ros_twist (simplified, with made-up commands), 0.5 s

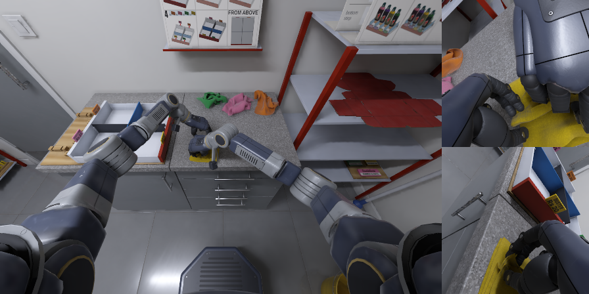R 540 96 26, 28 0 -96, 16 99 5, 12, tips 15 34 124, 24 61 125, 7 60 125, -10 40 65, -21 39 58. L 634 91 29, 0 -2 -100, -11 99 -2, 22, tips 15 -28 125, 24 -65 125, 7 -65 125, -10 -40 65, -22 -40 56. Base. Head 0 52. Camera 110 0 635, 61 0 -79, 0 -100 0

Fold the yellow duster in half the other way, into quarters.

right_twist: {linear: {x: -0.003, y: 0.021, z: 0.019}, angular: {x: 0.01, y: 0.03, z: 0.01}}
right_gripper: {position: 0.034}
right_thumb: {thumb_x: 0.000, thumb_y: -0.015, thumb_z: 0.000}
right_index: {index_x: 0.000, index_y: 0.010, index_z: 0.001}
right_middle: {middle_x: 0.000, middle_y: 0.016, middle_z: 0.000}
right_ring: {ring_x: 0.000, ring_y: 0.000, ring_z: 0.002}
right_little: {little_x: 0.000, little_y: 0.000, little_z: 0.002}
left_twist: {linear: {x: 0.002, y: 0.030, z: 0.019}, angular: {x: 0.03, y: 0.00, z: 0.04}}
left_gripper: {position: 0.030}
left_thumb: {thumb_x: 0.000, thumb_y: 0.002, thumb_z: -0.001}
left_index: {index_x: 0.000, index_y: -0.006, index_z: 0.000}
left_middle: {middle_x: 0.000, middle_y: -0.005, middle_z: 0.000}
left_ring: {ring_x: 0.000, ring_y: 0.001, ring_z: 0.002}
left_little: {little_x: 0.002, little_y: 0.000, little_z: 0.005}
cmd_vel: {linear: {x: 0.000, y: 0.000}, angular: {z: 0.000}}
head: {pan: 0.00, tilt: 0.00}
